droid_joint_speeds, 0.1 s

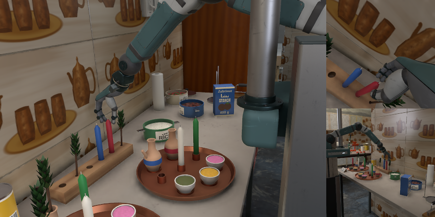R joints -77 59 74 10 0, 199 694 171, 0 0 -100, 22 98 0, 32, tips 15 23 124, 24 70 125, 7 70 125. Torso joints 872. Base. Camera -639 168 529, 89 33 -32, 33 -94 -5

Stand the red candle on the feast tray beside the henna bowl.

[0.00, 0.16, -0.05, -0.11, 0.00, 0.76, 0.000, 0.026, 0.000, 0.000, -0.025, 0.000, 0.000, -0.025, 0.000, 0.000, 0.000, 0.000, 0.00]
